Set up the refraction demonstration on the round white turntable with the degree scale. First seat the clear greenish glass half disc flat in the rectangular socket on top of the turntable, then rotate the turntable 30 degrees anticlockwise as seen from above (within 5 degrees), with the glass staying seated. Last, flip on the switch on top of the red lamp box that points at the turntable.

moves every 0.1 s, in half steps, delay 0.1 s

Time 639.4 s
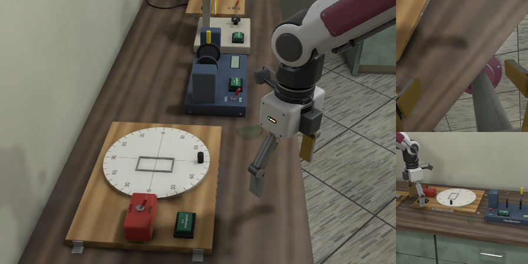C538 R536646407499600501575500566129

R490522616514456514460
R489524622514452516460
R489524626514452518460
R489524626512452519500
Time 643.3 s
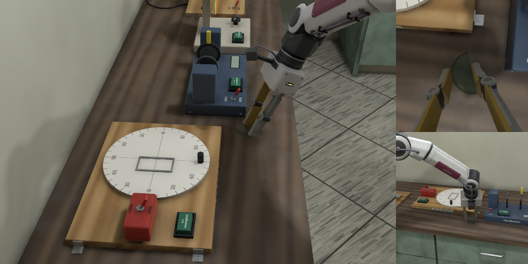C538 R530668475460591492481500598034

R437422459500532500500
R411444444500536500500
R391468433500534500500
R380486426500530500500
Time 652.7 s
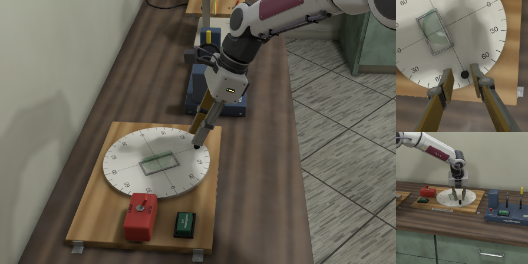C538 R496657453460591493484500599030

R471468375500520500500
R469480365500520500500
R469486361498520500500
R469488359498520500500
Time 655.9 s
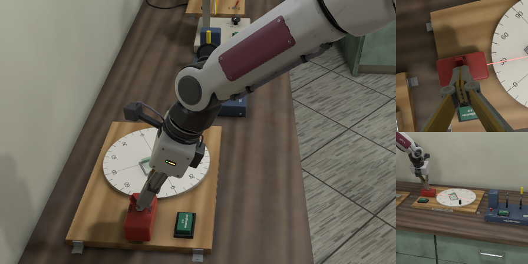C538 R472654399459591504509500600000

R574432493500500500540
R584420494500500500540
R584422492498500498540
R574432493498500498540
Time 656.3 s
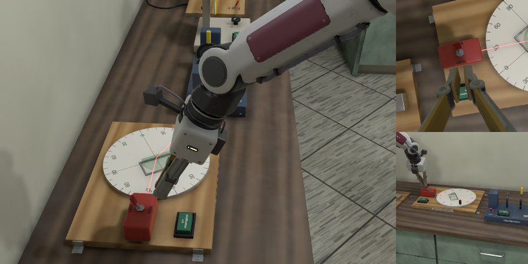C538 R481646399459591504509500600009

R552452496500500498536
hold
hold
hold
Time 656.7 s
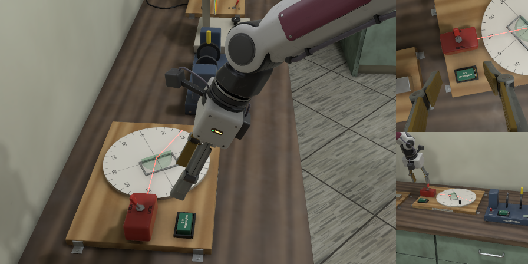C538 R491637398459591504509500600070

hold
hold
hold
hold
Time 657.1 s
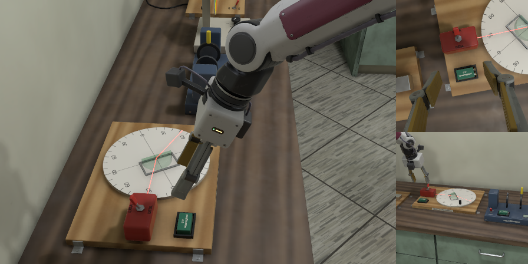C538 R491637398460591504509500600070

hold
hold
hold
hold
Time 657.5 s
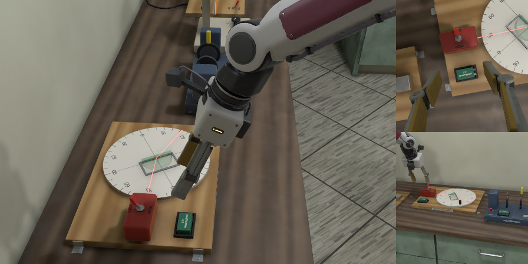C538 R491637398460591504509500600070

done
